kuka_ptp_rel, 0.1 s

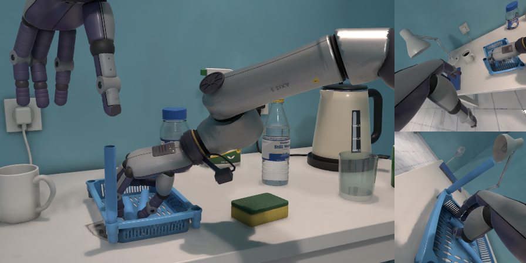R joints -21 82 36 32 19 -81, 746 135 30, 43 14 -89, 39 86 33, 26, tips 17 30 137, 24 73 138, 6 73 138, -11 29 80. L joints -3 15 110 -56 27 48, 553 309 261, 0 0 -100, -99 -12 0, 106, tips 17 12 136, 28 -115 137, 6 -116 138, -18 -116 134. Camera 105 503 310, 76 -62 -18, -63 -77 -1

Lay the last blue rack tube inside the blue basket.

R: PTP_REL {A1 -0.04, A2 -0.12, A3 0.09, A4 -0.12, A5 0.01, A6 0.14}
R: GRIP(27.7)
R: SET_ring({ring_x 0.0, ring_y 0.7, ring_z 1.1})
